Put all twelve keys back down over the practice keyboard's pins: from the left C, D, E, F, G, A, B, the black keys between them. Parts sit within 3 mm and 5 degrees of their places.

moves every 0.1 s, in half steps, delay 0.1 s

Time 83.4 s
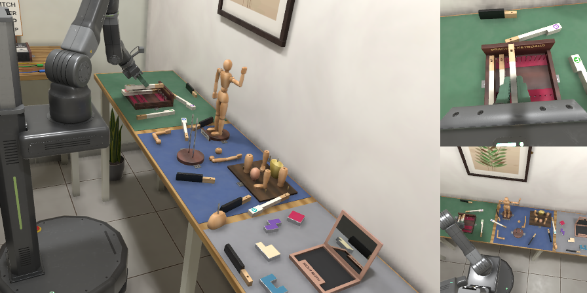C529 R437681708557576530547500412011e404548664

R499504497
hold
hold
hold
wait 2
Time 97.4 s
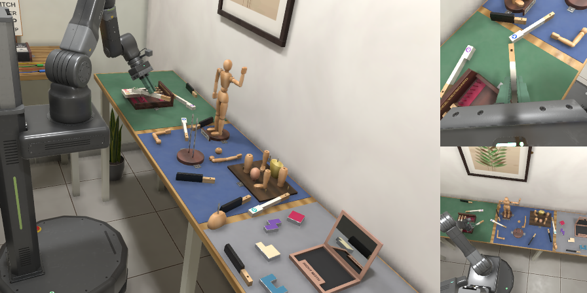C529 R449673674558579481467501406011e401542658

R478496536503462499500
R479498541503462499500
R478500546501462498500
R479502548501462498500
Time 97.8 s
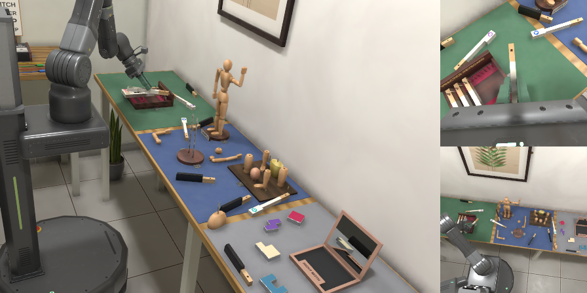C529 R444673683562578501499502400011e399541657

R480504551502462501500
R482508555501462503500
R486514560498462503500
R490518560498462503500
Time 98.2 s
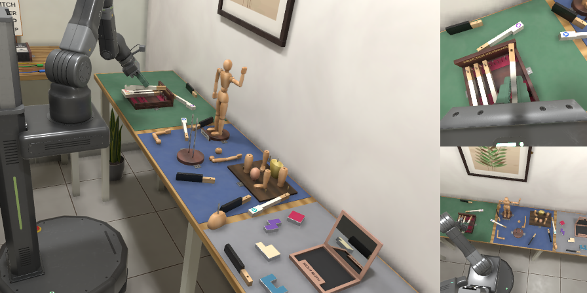C529 R440674695559578518527501404011e402543658

R495524549498468503500
R499526532499478502500
R499520516499488502500
R500510504
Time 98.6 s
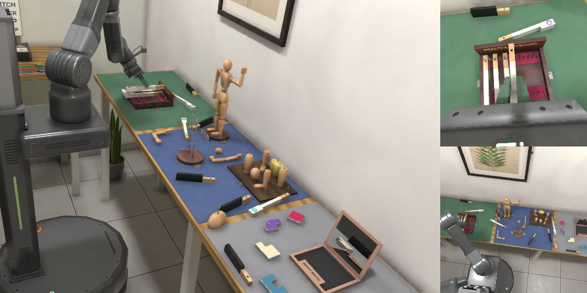C529 R439680705554580528546500411011e407546662

R499504497
hold
hold
hold
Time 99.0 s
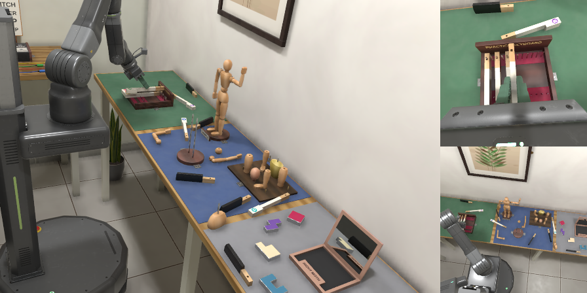C529 R439681705553580528546500411011e407547662

R499500497
R499502497501498498500
R499504497
R502508497
R502510497
